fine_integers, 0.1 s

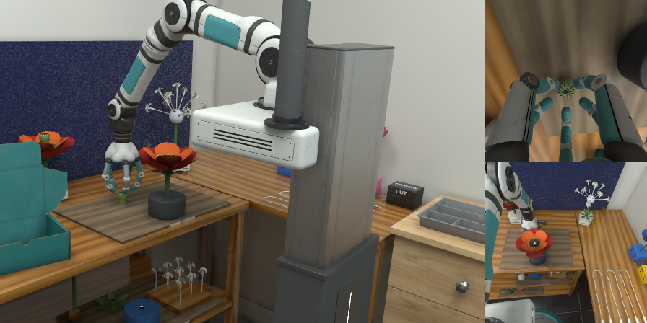R 677 -61 68, -1 0 -100, -41 91 0, 48, tips 0 -32 146, 31 -10 147, 19 26 147, -19 26 147, -30 -10 147. Camera -601 1117 641, 55 -79 -26, -81 -58 6
67673,-6104,6800,6520,-30672,-1,4785,0,-3204,14631,3061,-967,14651,1874,2599,14683,-1858,2567,14684,-3042,-977,14681

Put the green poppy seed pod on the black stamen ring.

67699,-6145,4536,6670,-30721,74,4674,0,-3202,14636,3044,-1007,14658,1827,2500,14669,-1823,2526,14692,-2942,-931,14667
